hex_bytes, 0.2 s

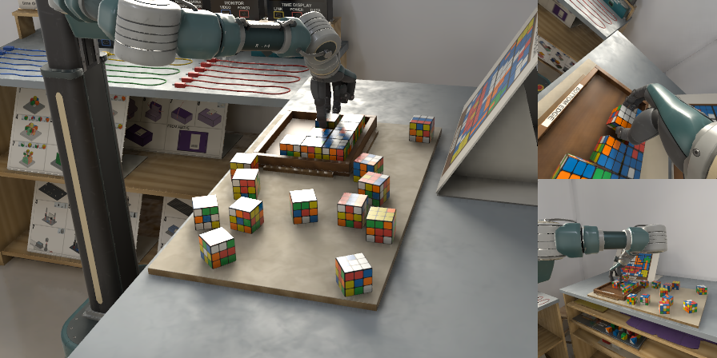R 83 589 1403, 1 100 -1, 34 0 94, 38, tips 16 20 124, 24 73 126, 6 73 125, -10 43 55, -22 42 50. Base. Camera 657, -3 46 89, 100 6 0

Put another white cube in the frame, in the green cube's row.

7F280283F800800800C3A7F27B280D7FE827807803824804800800800800800800800800800
